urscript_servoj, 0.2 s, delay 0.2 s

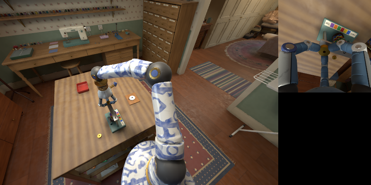R joints 15 45 61 90 -41 70 -132, 513 205 145, 0 0 -100, -99 -11 0, 21, tips 0 -19 131, 16 8 132, -16 9 132. Torso joints 510. Base. Camera 18 129 720, 67 -19 -72, -28 -96 0
servoj([0.2595, 0.7780, 1.0666, 1.5780, -0.7180, 1.2216, -2.3071])
rq_move(217)
set_thumb([0.000, -0.019, 0.131])
set_index([0.016, 0.008, 0.132])
set_middle([-0.016, 0.009, 0.132])
set_torso([0.510])
set_base([0.000, 0.000, 0.0000])

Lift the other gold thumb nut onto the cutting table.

servoj([0.2648, 0.7695, 1.0951, 1.5576, -0.7128, 1.2597, -2.2696])
rq_move(244)
set_thumb([0.000, -0.011, 0.126])
set_index([0.004, 0.003, 0.124])
set_middle([-0.005, 0.001, 0.124])
set_base([0.000, 0.000, 0.0002])
